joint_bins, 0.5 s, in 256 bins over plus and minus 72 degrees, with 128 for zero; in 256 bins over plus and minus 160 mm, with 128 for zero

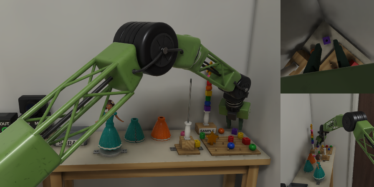R joints 4 54 62 14 38 -26, 1187 -48 27, 46 11 -88, 23 -97 0, 35. Torso joints 411. Base. Camera 173 -495 465, 68 68 -27, 71 -70 1

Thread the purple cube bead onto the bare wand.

128 131 126 129 126 127 63 128 128 128 128
